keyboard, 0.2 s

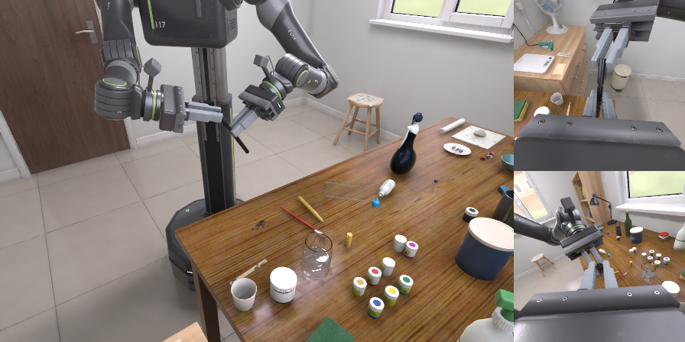R -92 267 650, 92 27 28, 23 21 -95, 14. L -54 315 672, -67 53 -52, -59 4 80, 9. Camera 626, 0 54 84, 100 0 0

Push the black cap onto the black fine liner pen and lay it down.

R> d3 f6 w3 x14 L> x9
